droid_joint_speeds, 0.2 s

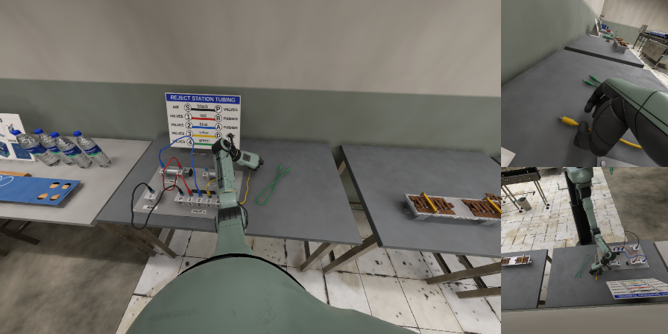R joints 4 38 66 -44 -97 112, 745 -200 27, 36 -19 -91, -45 -89 1, 11, tips 22 35 128, 23 78 130, 8 52 89, -14 48 80. Torso joints 608. Base. Head -15 48. Camera 107 -20 737, 65 -17 -74, -26 -97 0

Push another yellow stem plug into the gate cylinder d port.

[0.04, 0.29, -0.67, 0.03, 0.30, 0.23, 0.90, 0.000, 0.000, 0.000, 0.000, 0.000, 0.000, 0.000, 0.000, 0.000, 0.000, 0.000, 0.000, 0.000, 0.000, 0.000, 0.00, 0.00, 0.00]
